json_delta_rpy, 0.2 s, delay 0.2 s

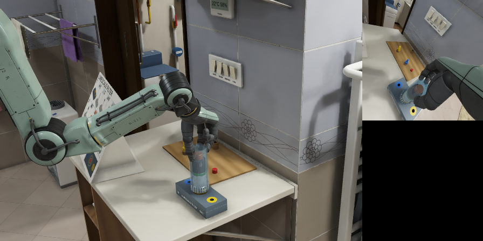R 565 -90 179, -1 1 -100, 88 47 0, 48, tips 18 20 149, 31 88 150, 8 88 150, -13 49 71. Base. Camera 6 -1056 753, 43 81 -39, 87 -49 -7

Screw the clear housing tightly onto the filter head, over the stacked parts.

{"arm": {"position": {"x": -0.3, "y": -0.9, "z": -0.1}, "rotation": {"roll": 0.2, "pitch": 0.3, "yaw": -14.0}, "grip": 0.29}}
